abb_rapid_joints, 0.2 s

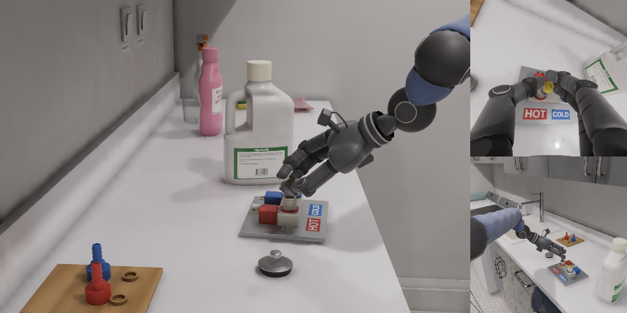R joints 141 52 -124 134 -73 -27 -120, 749 -324 107, 79 -14 -59, 10 -93 36, 7, tips 0 -18 176, 15 2 175, -15 20 178. Torso joints 494. Base. Camera 506 693 469, 31 -90 -29, -94 -33 0
MoveAbsJ [141.5,51.7,-124.3,134.3,-72.7,-26.6,-119.9], vmax, fine, tool0;
g_MoveTo 6.7;
Set_thumb [0.0,-18.4,175.5];
Set_index [15.2,2.1,175.2];
Set_middle [-15.2,19.6,178.0];
Set_torso [494.4];
Set_base [0.0,0.0,0.0];

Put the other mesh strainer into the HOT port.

MoveAbsJ [140.3,51.6,-124.7,134.8,-72.5,-28.8,-119.2], vmax, fine, tool0;
g_MoveTo 0.0;
Set_thumb [0.0,-13.3,174.5];
Set_index [15.2,2.0,175.2];
Set_middle [-15.2,7.6,174.0];
